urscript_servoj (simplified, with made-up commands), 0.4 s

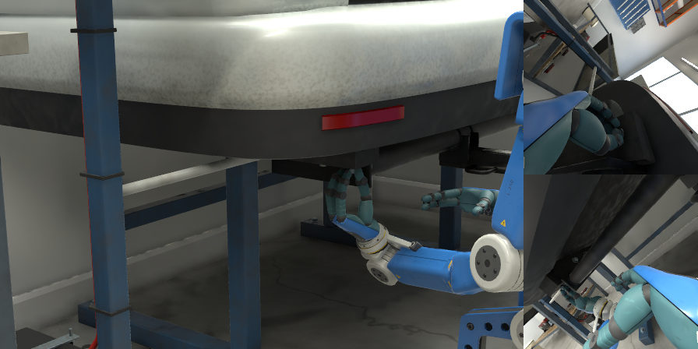R joints -25 18 -35 123 85 -15 7, 346 46 97, 12 99 1, 99 -12 0, 96, tips 15 -12 123, 21 106 124, 4 106 125. L joints 7 7 -21 76 47 98 97, 452 246 185, 0 1 100, -37 -93 1, 11, tips 15 -33 124, 24 -60 124, 6 -58 124. Torso joints 109. Base. Camera -426 1580 547, 62 -75 -22, -78 -63 -2
right: servoj([-0.4430, 0.3205, -0.6114, 2.1432, 1.4791, -0.2537, 0.1224])
right: rq_move(0)
right: set_thumb([0.015, -0.012, 0.123])
right: set_index([0.021, 0.106, 0.124])
right: set_middle([0.004, 0.106, 0.125])
left: servoj([0.1163, 0.1150, -0.3715, 1.3340, 0.8131, 1.7072, 1.6913])
left: rq_move(225)
left: set_thumb([0.015, -0.033, 0.124])
left: set_index([0.024, -0.060, 0.124])
left: set_middle([0.006, -0.058, 0.124])
set_torso([0.109])
set_base([0.000, 0.000, 0.0000])

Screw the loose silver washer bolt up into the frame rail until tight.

right: servoj([-0.4432, 0.3199, -0.6110, 2.1411, 1.4865, -0.2543, 0.1142])
right: set_index([0.021, 0.106, 0.125])
left: servoj([0.0143, 0.5401, -0.6696, 1.6001, 0.8881, 1.3928, 2.3987])
left: rq_move(220)
left: set_thumb([0.016, -0.032, 0.123])
left: set_middle([0.006, -0.060, 0.125])
set_base([0.000, 0.000, -0.0001])
